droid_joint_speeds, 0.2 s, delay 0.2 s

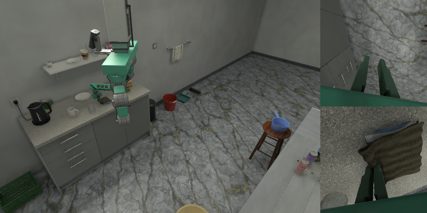R joints 12 11 10 64 136 111 1, 454 -366 33, -13 -11 -99, -74 -65 17, 6. L joints -73 -66 37 120 144 110 -115, 54 61 139, 0 0 -100, -46 89 0, 22. Torso joints 567. Base. Camera -424 1608 1411, 5 -81 -58, -100 -6 -1

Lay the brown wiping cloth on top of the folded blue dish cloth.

[0.00, 0.00, 0.00, 0.00, 0.00, 0.00, 0.00, 0.75, 0.00, 0.00, 0.00, 0.00, 0.00, 0.00, 0.00, 0.79, 0.000, 0.000, 0.000, 0.00]
